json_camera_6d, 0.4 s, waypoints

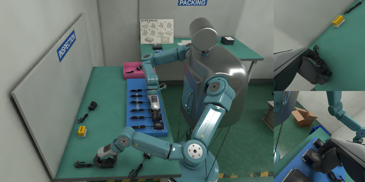R 115 155 1136, 2 83 56, 5 56 -83, 33, tips 15 23 124, 20 71 125, 4 71 125. L -148 354 913, 1 82 57, 100 -4 5, 54, tips 15 -12 125, 22 -81 126, 4 -81 125. Base. Camera 838, 0 -82 -57
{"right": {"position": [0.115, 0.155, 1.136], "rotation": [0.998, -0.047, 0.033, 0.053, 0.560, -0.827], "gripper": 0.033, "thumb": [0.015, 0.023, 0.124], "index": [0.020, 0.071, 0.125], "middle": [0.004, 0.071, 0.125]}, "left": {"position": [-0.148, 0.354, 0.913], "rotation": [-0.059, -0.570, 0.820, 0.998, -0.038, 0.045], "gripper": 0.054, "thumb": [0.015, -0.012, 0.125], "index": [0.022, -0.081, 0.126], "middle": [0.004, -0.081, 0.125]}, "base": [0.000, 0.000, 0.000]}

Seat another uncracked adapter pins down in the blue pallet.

{"right": {"position": [0.114, 0.154, 1.135], "rotation": [0.998, -0.047, 0.033, 0.054, 0.559, -0.827], "gripper": 0.036, "thumb": [0.015, 0.021, 0.124], "index": [0.020, 0.072, 0.125], "middle": [0.004, 0.072, 0.125]}, "left": {"position": [-0.148, 0.289, 0.879], "rotation": [-0.084, -0.622, 0.778, 0.996, -0.070, 0.052], "gripper": 0.039, "thumb": [0.017, -0.042, 0.119], "index": [0.021, -0.061, 0.122], "middle": [0.004, -0.070, 0.123]}, "base": [0.000, 0.000, 0.000]}
